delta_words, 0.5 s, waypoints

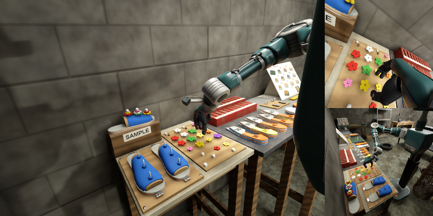R 143 322 607, 1 100 -1, -15 1 99, 40, tips 15 19 124, 24 74 126, 6 74 125, -10 40 66, -21 39 60. Base. Camera 419, -3 32 95, 99 10 0

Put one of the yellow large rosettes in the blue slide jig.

R left 7 down 70 away 2 open 1t500501500i500499500m500500500r500500501l501500500 B500500500
